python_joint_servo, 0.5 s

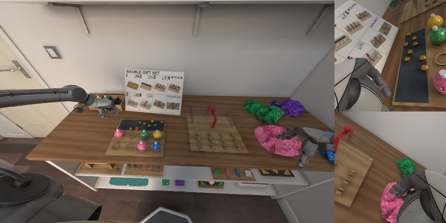R joints 52 108 -59 125 -106 45 -134, 478 -400 959, 0 0 -100, 100 0 0, 104, tips 9 -10 133, 25 112 135, 6 113 135, -11 113 131. L joints 39 100 -57 114 112 -33 -31, 530 474 882, 3 0 -100, -71 70 -2, 13, tips 16 -30 122, 18 -71 124, 7 -47 80, -11 -44 71. Torso joints 667. Base. Head 14 42. Camera 135 20 1372, 72 18 -67, 24 -97 0
right.servo_j([0.901, 1.880, -1.024, 2.176, -1.845, 0.788, -2.345])
right.gripper.move(0.104)
right.move_thumb(0.009, -0.010, 0.133)
right.move_index(0.025, 0.112, 0.135)
right.move_middle(0.006, 0.113, 0.135)
right.move_ring(-0.011, 0.113, 0.131)
left.servo_j([0.688, 1.737, -0.992, 1.986, 1.960, -0.578, -0.546])
left.gripper.move(0.013)
left.move_thumb(0.016, -0.030, 0.122)
left.move_index(0.018, -0.071, 0.124)
left.move_middle(0.007, -0.047, 0.080)
left.move_ring(-0.011, -0.044, 0.071)
torso.move(0.667)
base.move(0.000, 0.000, 0.000)
head.move(0.244, 0.733)

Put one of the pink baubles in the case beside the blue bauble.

left.servo_j([0.660, 1.756, -0.935, 2.123, 2.110, -0.699, -0.857])
left.move_index(0.018, -0.071, 0.123)
